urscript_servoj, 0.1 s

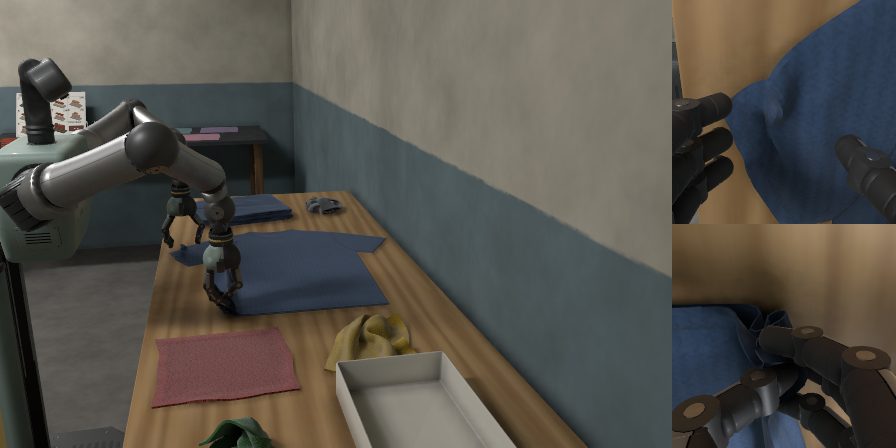R joints 120 33 -126 117 -63 14 -11, 468 -175 38, -1 0 -100, -100 0 1, 0, tips 0 -1 141, 23 -5 141, 0 14 149, -23 -3 143. L joints 129 64 -131 138 -75 8 -22, 363 304 45, 0 0 -100, 100 0 0, 65, tips 0 42 145, 23 -40 147, 0 -40 146, -23 -41 147. Torso joints 614. Base. Camera 439 -1655 674, 20 94 -29, 98 -21 0
servoj([2.0894, 0.5842, -2.1965, 2.0423, -1.0949, 0.2460, -0.1901]) # right
rq_move(255) # right
set_thumb([0.000, -0.001, 0.141]) # right
set_index([0.023, -0.005, 0.141]) # right
set_middle([0.000, 0.014, 0.149]) # right
set_ring([-0.023, -0.003, 0.143]) # right
servoj([2.2534, 1.1213, -2.2781, 2.4036, -1.3148, 0.1345, -0.3780]) # left
rq_move(124) # left
set_thumb([0.000, 0.042, 0.145]) # left
set_index([0.023, -0.040, 0.147]) # left
set_middle([0.000, -0.040, 0.146]) # left
set_ring([-0.023, -0.041, 0.147]) # left
set_torso([0.614])
set_base([0.000, 0.000, 0.0000])

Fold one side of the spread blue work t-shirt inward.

set_thumb([0.000, 0.013, 0.133]) # right
set_index([0.023, -0.005, 0.142]) # right
set_middle([0.000, -0.005, 0.141]) # right
set_ring([-0.023, -0.005, 0.141]) # right
servoj([2.2355, 1.1226, -2.2837, 2.4052, -1.3042, 0.1121, -0.3778]) # left
set_thumb([0.000, 0.043, 0.145]) # left
set_middle([0.000, -0.041, 0.147]) # left
set_base([0.000, 0.000, 0.0001])
